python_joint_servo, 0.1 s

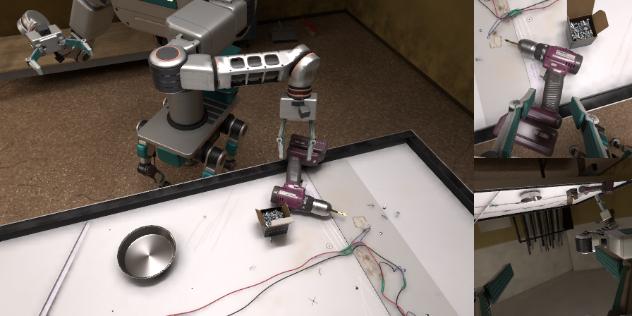R joints 12 30 -1 139 -112 69 -47, 448 -103 288, 36 93 -7, -93 36 0, 144. L joints 92 -6 93 134 76 111 -148, 319 613 120, 26 17 -95, 29 -95 -10, 68. Torso joints 239. Camera 1010 775 844, -60 -31 -74, -46 89 1
right.servo_j([0.204, 0.519, -0.025, 2.433, -1.951, 1.202, -0.812])
right.gripper.move(0.144)
left.servo_j([1.612, -0.098, 1.614, 2.332, 1.325, 1.943, -2.585])
left.gripper.move(0.068)
torso.move(0.239)

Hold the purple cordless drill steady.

right.servo_j([0.203, 0.519, -0.025, 2.433, -1.950, 1.202, -0.812])
left.servo_j([1.599, -0.097, 1.623, 2.329, 1.340, 1.945, -2.583])
